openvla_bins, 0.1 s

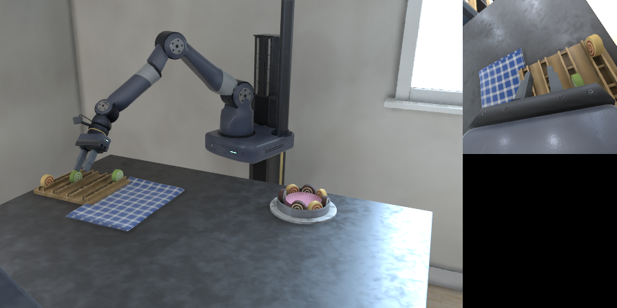R -496 45 1491, -26 88 -40, -87 -3 49, 32. Base. Camera 1376, 1 -94 -33

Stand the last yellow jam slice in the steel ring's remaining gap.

109 128 130 129 123 132 74 128 128 128
